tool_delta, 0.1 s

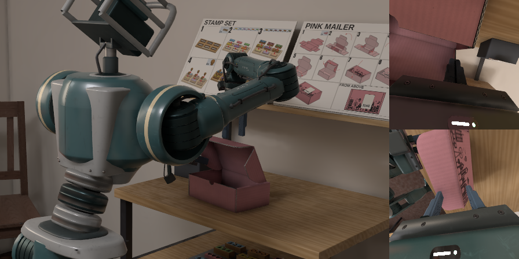R 124 351 1846, -1 100 0, 77 1 64, 56. L 37 457 1927, 70 35 62, -67 2 75, 2. Base. Camera 567, 0 18 98, 100 -2 0

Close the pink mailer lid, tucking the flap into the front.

R501504522501500501500 L501500501500500500498 B500500500
